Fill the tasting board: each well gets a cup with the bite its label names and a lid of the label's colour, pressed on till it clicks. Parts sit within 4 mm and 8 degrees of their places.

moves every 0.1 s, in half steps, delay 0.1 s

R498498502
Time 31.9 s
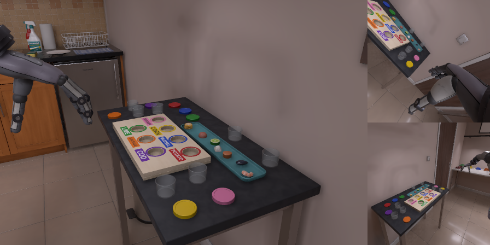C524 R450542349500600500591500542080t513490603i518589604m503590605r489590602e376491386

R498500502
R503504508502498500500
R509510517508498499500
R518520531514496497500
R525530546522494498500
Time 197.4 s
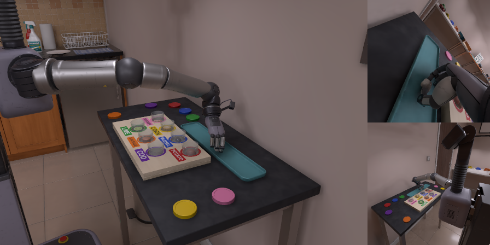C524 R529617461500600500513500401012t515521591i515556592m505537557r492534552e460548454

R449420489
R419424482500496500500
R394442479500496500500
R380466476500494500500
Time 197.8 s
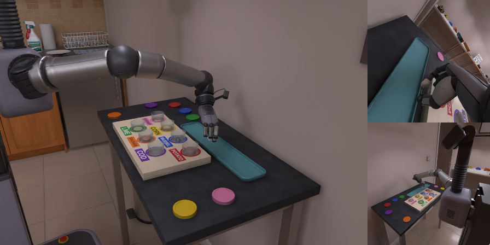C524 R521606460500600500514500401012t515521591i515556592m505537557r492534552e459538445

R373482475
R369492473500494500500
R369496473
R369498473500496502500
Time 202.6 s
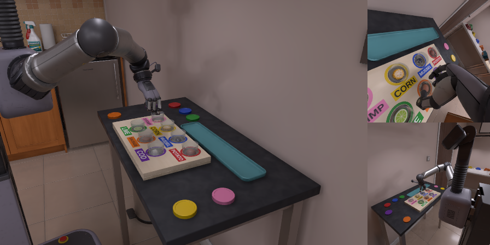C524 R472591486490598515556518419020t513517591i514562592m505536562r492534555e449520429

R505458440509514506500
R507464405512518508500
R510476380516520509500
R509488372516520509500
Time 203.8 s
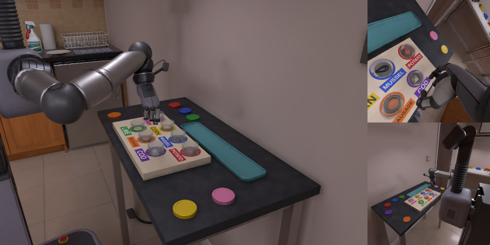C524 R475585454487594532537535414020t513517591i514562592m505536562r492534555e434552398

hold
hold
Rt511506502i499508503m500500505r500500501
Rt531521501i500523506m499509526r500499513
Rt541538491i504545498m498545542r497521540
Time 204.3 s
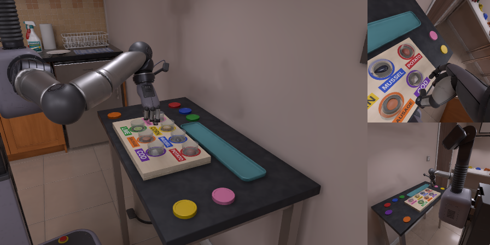C524 R475585454486594532537534414019t520519592i513567594m505536566r492534556e434552398

Rt532550478i506544490m499582524r494564539
Rt507551470i507532484m500581495r494582514
Rt495536476i506512491m500550480r497564489
Rt488520487i504505495m500510493
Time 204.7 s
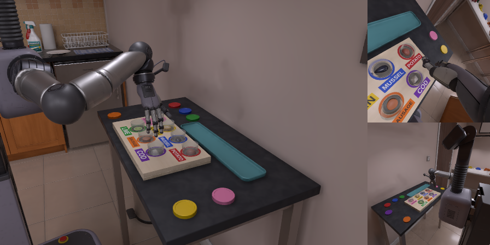C524 R475585454486594532537534414030t559575569i520616585m504619595r486602596e434552398

Rt492505499i502499502m500494505r500510492
Rt493495509i502494506m500457518r501482511
Rt490487514i502482514m501421497r504435511
Rt484483514i502478515m501422462r506416479
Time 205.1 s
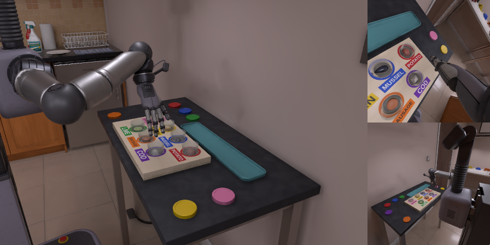C524 R475585454486594532537534414010t547583568i523614588m504598605r486606594e434552398

Rt482486508m500454451r505439450
Rt489492503m500488467
Rt494498500i500496502
Rt499498501m500500494r500501494
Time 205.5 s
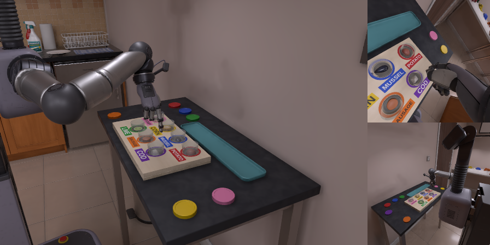C524 R475585454486594532537534414000t529567579i525594601m504533559r492531552e434552398

R496498503
R481498510500498500500t500498501
R465502519500494500500
R446520526500490500500
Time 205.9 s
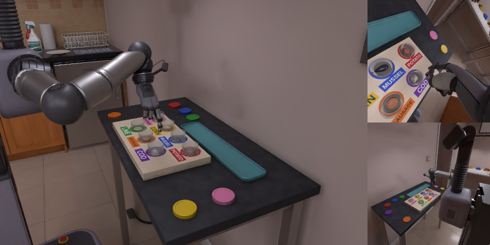C524 R475585454486594532537534414000t528566579i525593602m504533554r492532549e434552398

R439542532500486500500e493514493
R450560526500486500500e490514492
R468564516500488500500
R483552507
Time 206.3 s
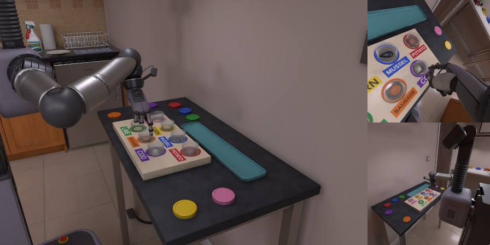C524 R466592459484594530544534417000t528566580i525593602m504533554r492532549e433554397

R492536503
hold
hold
hold
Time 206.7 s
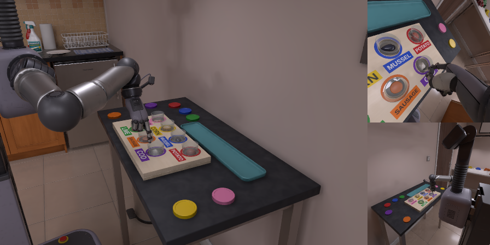C524 R464597459484594530546534418000t528566580i525593602m504533554r492532549e432555396

hold
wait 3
R500518502
R500534502
R500542502
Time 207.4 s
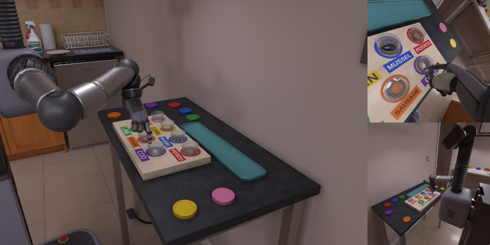C524 R464599459484594530546534418000t528566580i525593602m504533554r492532549e432556396

R500536502
R498526500
R498516502
R500510502
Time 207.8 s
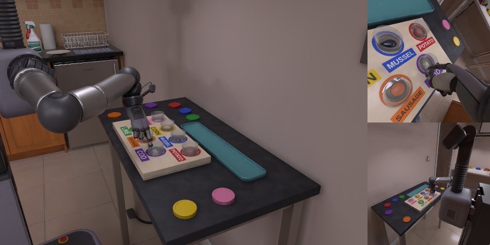C524 R465604459484594530546534418000t528566580i525593602m504533554r492532549e432556396

R502504502
R507500503
hold
R505498503
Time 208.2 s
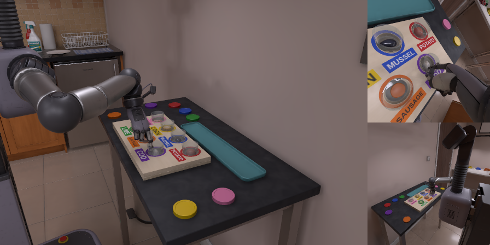C524 R465605459484594530545534418000t528566580i525593602m504533554r492532549e432556396

hold
R498492500
R496482501
R494462501
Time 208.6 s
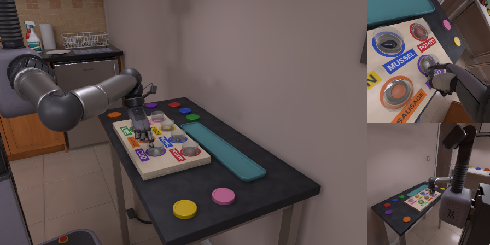C524 R466605459484594530545534418000t528566580i525593602m504533554r492532549e432555396

R496448501
R498454502498498500500
R498472502
hold
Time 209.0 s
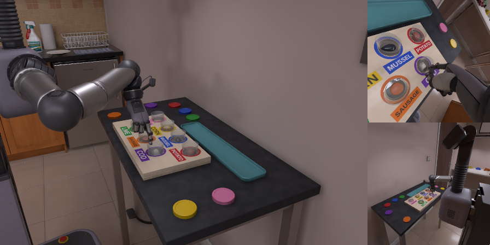C524 R465598459484594530546534418000t528566580i525593602m504533554r492532549e432555396

R498496502500500500500
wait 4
R500500502
hold
hold
hold
R511488516
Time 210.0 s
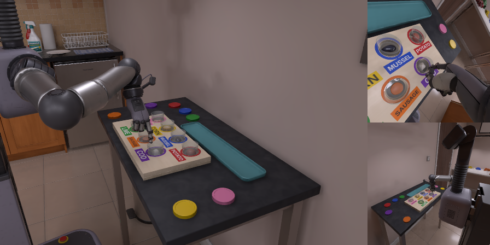C524 R465598459483594530546534418000t528566580i525593602m504533554r492532549e433555396

R524478532
R548476560
R567482585
R580490605
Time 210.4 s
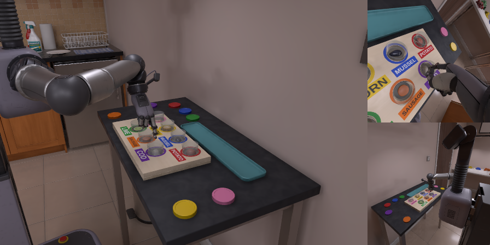C524 R470595464483594529546534418000t528566580i525593602m504533554r492532549e437547400

R584496613
R576506604
R560514584
R539518556
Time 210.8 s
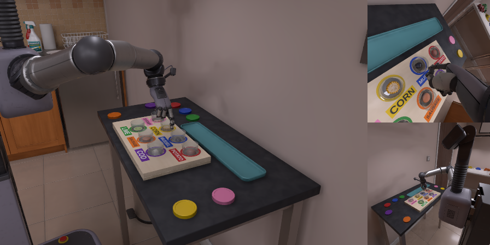C524 R483595481483594529546534418000t528566580i525593602m504533554r492532549e448529418

R520516529
R506512511
hold
hold
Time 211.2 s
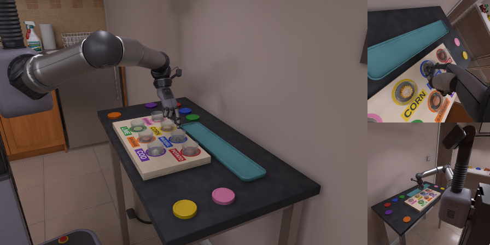C524 R486598486483594530546534418000t528566580i525593602m504533554r492532549e451527427

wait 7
R498496500
hold
hold
hold
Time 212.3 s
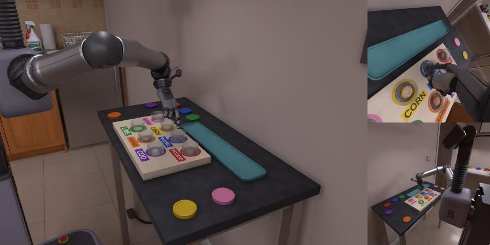C524 R486598486483594530546534418000t528566580i525593602m504533554r492532549e451527427

R498516500
R498530500
R498538500
R498534500
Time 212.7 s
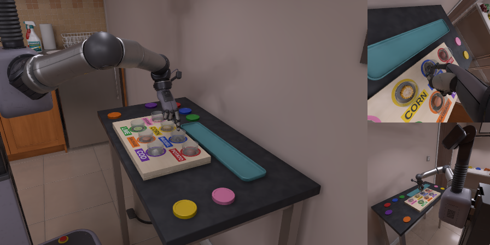C524 R486600486483594530546534418000t528566580i525593602m504533554r492532549e452528427

R498524500
R498516500
R498508498
R497504494
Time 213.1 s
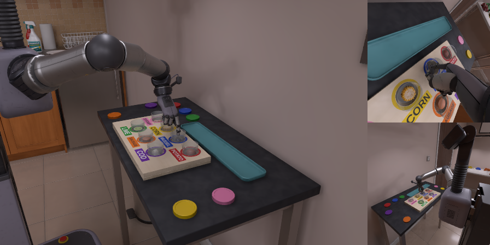C524 R486605486483594530546534418000t528566580i525593602m504533554r492532549e452529428

R497500492
R497500492i499500500
Ri499500500
R500498498
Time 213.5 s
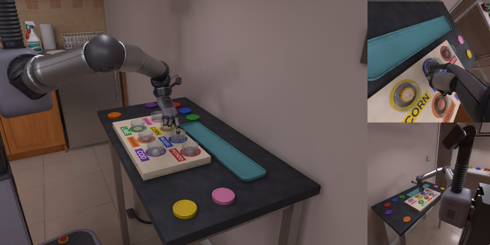C524 R486605484483594530546534418000t528566580i525592602m504533554r492532549e452529427

R498492502
R499482504e499504496
R499462504
R498448502
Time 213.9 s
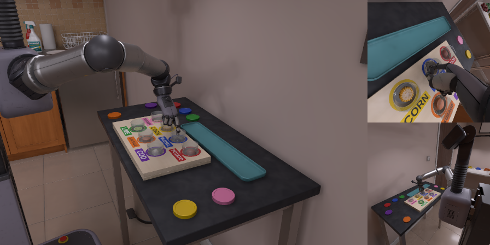C524 R486603485483594530546534418000t528566580i524592602m504533554r492532549e452529427

R498454500
R498470500
hold
hold
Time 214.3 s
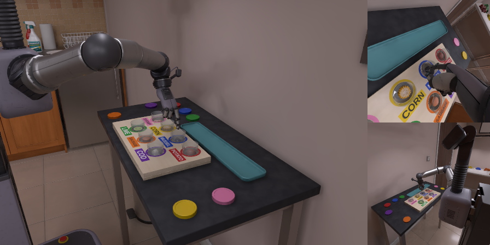C524 R486597484483594530546534418000t528566580i524592602m504533554r492532549e451528425

R498498502
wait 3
R499492494500492500500
R503486485500484500500
R509484470500470500500
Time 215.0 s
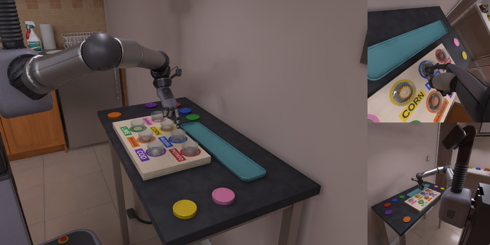C524 R486597484483594529547534418000t528566580i524592602m504533554r492532549e451528425

R512484455500460500500
R516490444500454500500
R517494440500452500500
R517498440500450500500
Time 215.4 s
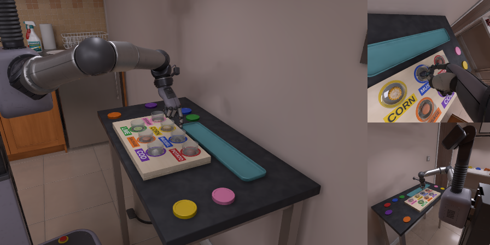C524 R488594478478594526561534429000t528566580i524592602m504533554r492532549e448530418

R517498440500450500500
R517498440500448500500
R517500438500448500500
R517500438500448500500
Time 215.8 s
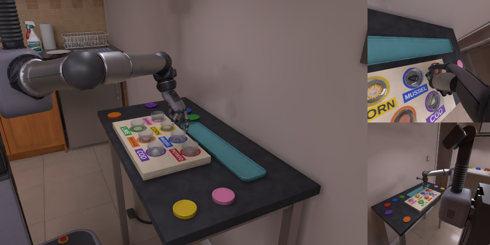C524 R491594468471594519578535448000t528566580i524592602m504533554r492532549e443537409

R517500438500450500500
R517500438500450500500
R517504440498450498500
R515508450500456498500
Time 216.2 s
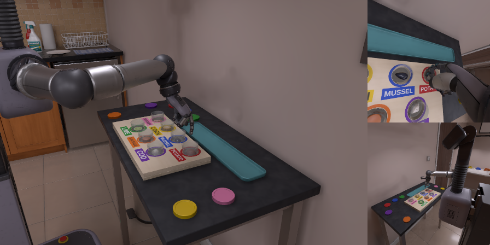C524 R494594458467594511589535472000t528566580i524592602m504533554r492532549e438545401

R511514461500464500500
R506516477500474500500
R502514487
R501510496
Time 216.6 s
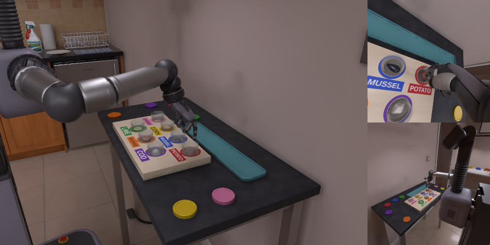C524 R496596450466594504593535491000t528566580i524592602m504533554r492532549e435551398

hold
hold
hold
hold
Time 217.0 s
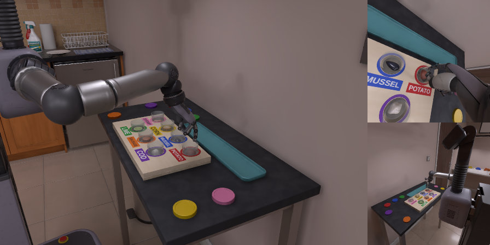C524 R496598450466594503594534494000t528566580i524592602m504533554r492532549e434552398

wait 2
R498514502
R500530502
R500538500
R500536500
R498526502
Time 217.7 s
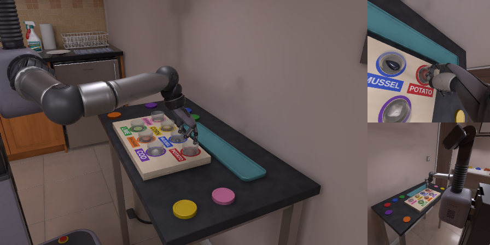C524 R497601450466594502594534494000t528566580i524592602m504533554r492532549e434552398

R498516502
R496508501
hold
R494502499
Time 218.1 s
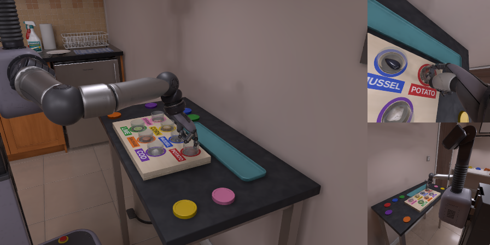C524 R497605450466594502594534494000t528566580i524592602m504533554r492532549e434552398

R496500499
R496500499i501500500
R498498500
R498492502
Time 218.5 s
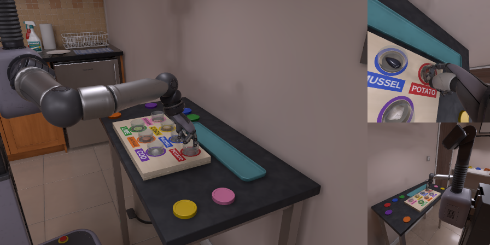C524 R496605449466594503594534494000t528566580i524592602m504533554r492532549e434553397

R501480504
R501462504
R500446502
R500454502i499500500
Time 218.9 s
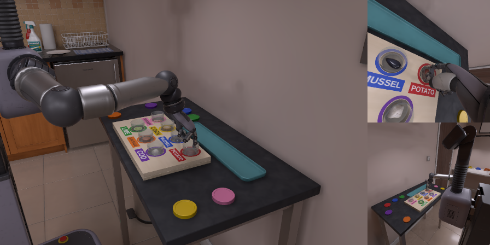C524 R496604449466594503594534494000t528566580i525592602m504533554r492532549e434553397

R498470500
hold
hold
hold
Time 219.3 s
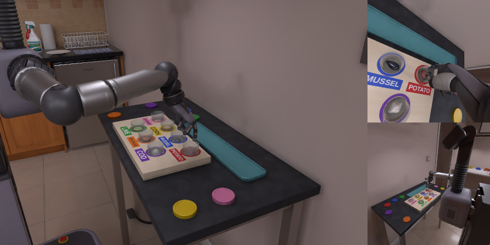C524 R496597449466594503594534494000t528566580i524592602m504533554r492532549e434552397

hold
R520478500498494490500
R540458499498488480500
R557458498497484474500
R558472497499484474500
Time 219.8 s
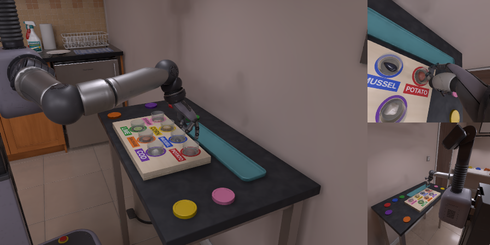C524 R499595449469595501595531496000t528566580i524592602m504533554r492532549e434551398

R549488499498488480500
R533496500499492486500
R516498501
R506498501
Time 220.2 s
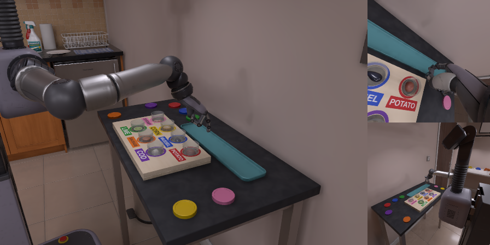C524 R507591449481598499598519503000t528566580i524592602m504533554r492532549e436549399

hold
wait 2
Rt500498502
Rt499486514i499499501m500499510
Rt495464525i498498502m500508532r500501502
